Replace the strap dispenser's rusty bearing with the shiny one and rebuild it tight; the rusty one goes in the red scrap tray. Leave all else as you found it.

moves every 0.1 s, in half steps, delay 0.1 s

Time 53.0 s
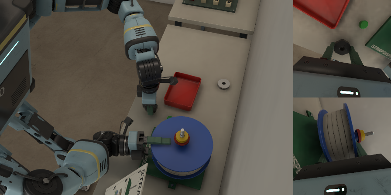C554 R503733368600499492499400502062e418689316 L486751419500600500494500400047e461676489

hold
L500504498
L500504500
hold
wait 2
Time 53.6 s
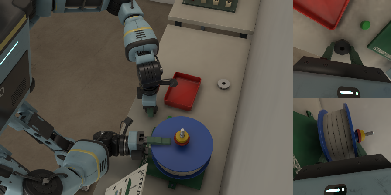C554 R503733368600499492499400502062e418689316 L486753419500600500494500400047e460677489

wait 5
L500502500
L500502500500500500519
hold
L500500500
hold
L500496498
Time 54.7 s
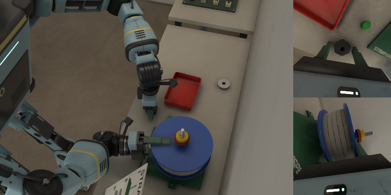C554 R503733368600499492499400502062e418689316 L486753419500600500494500400066e460677489

R500494500498500496500 L500484500
R500486500498500494500 L500468500500502500488
R500468500 L500454498498504498500
R500446500500500492500 L500448496498506494500
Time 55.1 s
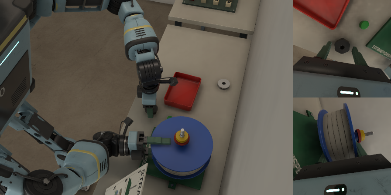C554 R503733368600499493499400503062e418689316 L486750419500600500493500400065e461675490

R498428500 L500462494496512490500
R498426500 L502480490491518484500
R498422500e511458483 L501490488489522480500
R496422500 L501492486487524479500
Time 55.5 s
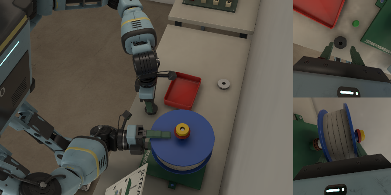C554 R503719368600499493499400502062e421680310 L486741417509599494482496402054e460672494

R496420500 L501492486487526479500
R496424500 L501494486487526477500e491494520
R496436500 L501492484487526477500
R496452500 L501490484487526477500
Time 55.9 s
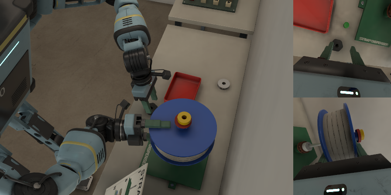C554 R503704368600498493499400503062e422672306 L487740414524595482462492408054e457671498

R496472500 L499492484489526478500
L499492486489524478500
L499490484487524477500
L499490484487526477500
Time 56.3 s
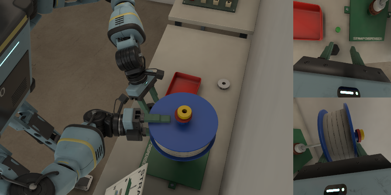C554 R502700368600498493498400502062e422670306 L488738411533590470446492416054e455672501

L499490484487526479500
L499490484487526479500
L499490486487526477500
L499490486487524479500
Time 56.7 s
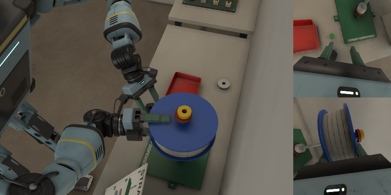C554 R502700368600498493498400502062e422670306 L488736407541578453428496431054e451673507

L498492490491516484500
L498494492496510490500
L498498496498506494500
L498500500498502498500
